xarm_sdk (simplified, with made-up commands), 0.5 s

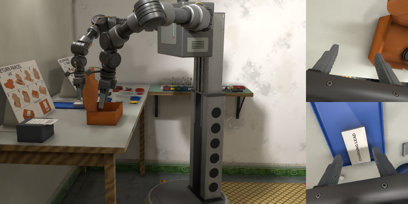R 584 -282 62, -1 0 -100, -41 -91 0, 59. L 546 217 130, 15 -18 -97, -39 -92 11, 70. Base. Camera 816 1666 459, -32 -92 -22, -94 33 0
right.set_servo_cartesian([583.6, -282.3, 61.7, -179.9, 0.5, -24.1])
right.set_gripper_position(459)
left.set_servo_cartesian([545.6, 216.9, 130.1, 173.6, -11.7, -21.6])
left.set_gripper_position(543)
base.move(0.0, 0.0, 0.0)

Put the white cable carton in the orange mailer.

right.set_servo_cartesian([583.7, -282.0, 20.5, -179.9, 0.0, -23.7])
right.set_gripper_position(455)
left.set_servo_cartesian([545.8, 216.7, 130.1, 173.6, -11.6, -21.6])
